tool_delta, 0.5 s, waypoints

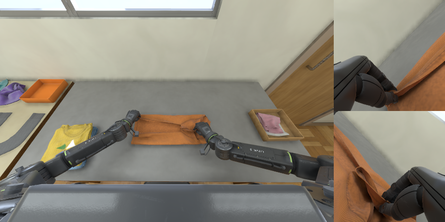R 168 591 290, -15 90 41, -32 -44 84, 0, tips 13 31 105, 21 40 105, 4 41 106, -11 39 102, -23 40 91. L -176 601 381, 12 89 44, -24 45 -86, 0, tips 10 -31 105, 15 -42 105, 3 -42 106, -11 -38 103, -23 -40 92. Base. Head 0 54. Camera 1405, 0 81 58, 100 0 0

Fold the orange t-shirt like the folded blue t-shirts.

R501489498512504491500t500503499i497505500m499506499r500508500l499509501 L501509498488500500500t504496498i502499500m500496499r500492500l500493499 B500500500
